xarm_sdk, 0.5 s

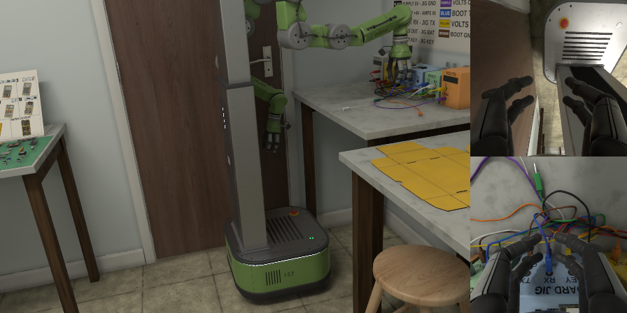R 559 -119 925, 0 0 -100, -1 100 0, 19, tips 18 -18 146, 18 17 147, -18 18 146, -18 -18 146. L 56 192 600, -25 0 -97, 0 -100 0, 50, tips 18 33 146, 18 -33 146, -18 -33 146, -18 33 146. Base. Camera -407 -1714 1305, 14 93 -35, 98 -19 -10
right.set_servo_cartesian([559.1, -119.1, 925.3, -180.0, -0.2, -179.5])
right.set_gripper_position(126)
right.move_thumb(18.2, -17.7, 146.3)
right.move_index(18.4, 17.0, 146.7)
right.move_middle(-18.4, 17.6, 146.4)
right.move_ring(-18.4, -17.7, 146.4)
left.set_servo_cartesian([56.2, 192.0, 599.8, -180.0, 14.4, 0.1])
left.set_gripper_position(337)
left.move_thumb(18.4, 33.1, 146.4)
left.move_index(18.4, -32.9, 146.4)
left.move_middle(-18.4, -32.9, 146.4)
left.move_ring(-18.4, 32.9, 146.4)
base.move(0.0, 0.0, 0.0)

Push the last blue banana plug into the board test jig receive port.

right.set_servo_cartesian([559.1, -119.0, 925.3, -180.0, -0.2, -179.5])
right.set_gripper_position(22)
right.move_thumb(18.2, -10.2, 146.3)
right.move_index(18.4, 8.2, 146.8)
right.move_middle(-18.4, 8.8, 146.5)
right.move_ring(-18.4, -8.9, 146.5)
left.set_gripper_position(339)
left.move_thumb(18.4, 32.9, 146.3)
left.move_index(18.4, -32.6, 147.0)
left.move_middle(-18.4, -32.6, 147.0)
left.move_ring(-18.4, 32.6, 147.0)
